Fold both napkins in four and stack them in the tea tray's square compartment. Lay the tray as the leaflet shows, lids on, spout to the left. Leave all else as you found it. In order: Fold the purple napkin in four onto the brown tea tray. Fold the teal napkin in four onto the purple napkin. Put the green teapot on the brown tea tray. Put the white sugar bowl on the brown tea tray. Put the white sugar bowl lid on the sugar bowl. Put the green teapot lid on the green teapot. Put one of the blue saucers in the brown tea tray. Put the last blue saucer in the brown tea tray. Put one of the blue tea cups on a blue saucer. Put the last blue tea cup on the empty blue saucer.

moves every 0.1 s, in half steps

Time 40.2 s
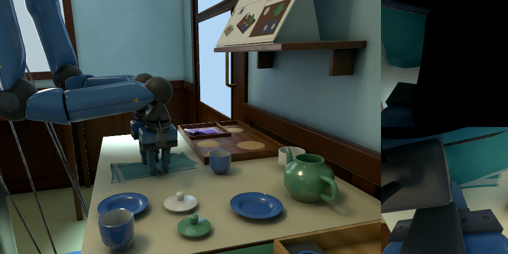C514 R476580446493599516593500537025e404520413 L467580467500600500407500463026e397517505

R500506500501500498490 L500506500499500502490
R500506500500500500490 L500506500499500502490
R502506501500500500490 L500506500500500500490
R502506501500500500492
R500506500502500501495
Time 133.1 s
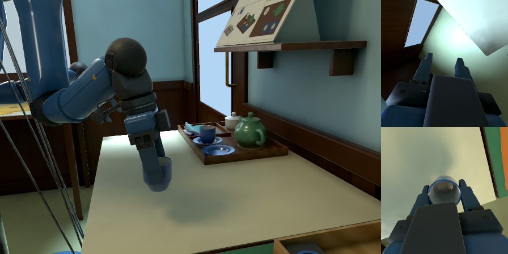C514 R485558390520598499499500400060e413529435 L418562561541583536437555445050e325525500

R522496533501492498500
R525500541501492498500
R531502560500490500500
R538504578500490500500
R540506591501492498500
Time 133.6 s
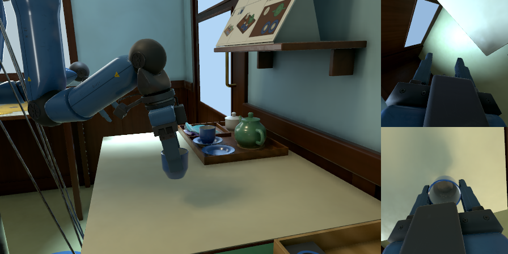C514 R493558406520598501507499400060e412529434 L418562561541583536437555445050e325525500

R541506598503492499500
R540506597502492501500
R540506597503492499500
R539508599503494499500
R539508599501494498500
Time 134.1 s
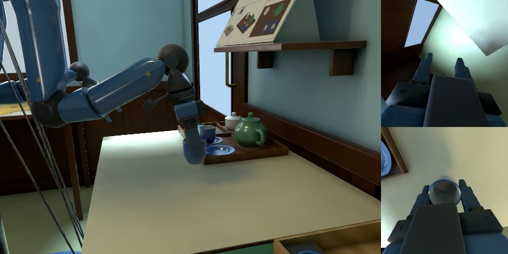C514 R504561433520598502513500401060e415529432 L418562561541583536437555445050e325525500

R541508600501492498500
R539508599502492501500
R540508597502494501500
R540510597503494499500
R540510597503494499500
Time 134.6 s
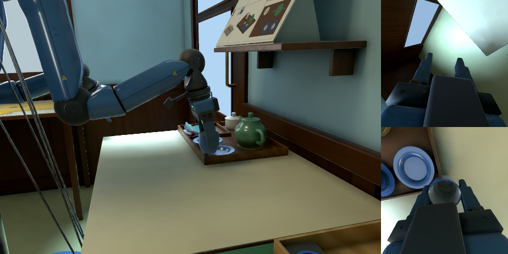C514 R514563460520598504520500402060e428529434 L418562561541583536437555445050e325525500

R536510591500494500500
R530512579500494500500
R522512560
R517512539503498499500
R510516520
